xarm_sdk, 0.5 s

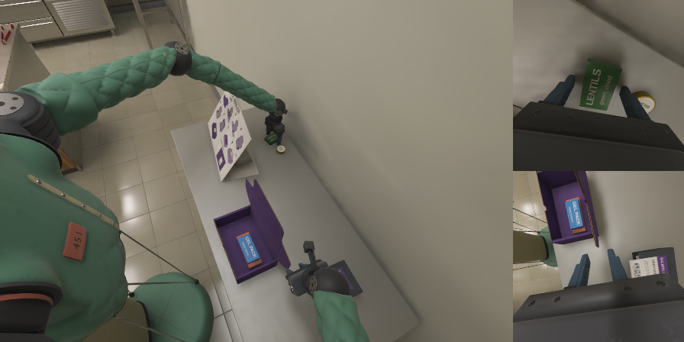R 599 -208 1027, 0 45 -89, 100 0 0, 33. L 894 487 817, 0 0 -100, 21 -98 0, 82. Base. Camera 392 -329 1814, 26 52 -81, 91 -42 2
right.set_servo_cartesian([599.1, -208.5, 1027.0, -180.0, -26.7, 89.9])
right.set_gripper_position(255)
left.set_servo_cartesian([894.4, 487.0, 816.6, 179.9, -0.1, 12.0])
left.set_gripper_position(636)
base.move(0.0, 0.0, 0.0)

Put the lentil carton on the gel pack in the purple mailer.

right.set_servo_cartesian([599.7, -208.6, 1026.6, -180.0, -26.7, 89.9])
left.set_servo_cartesian([894.7, 486.9, 816.9, 180.4, -0.1, 12.0])
left.set_gripper_position(337)
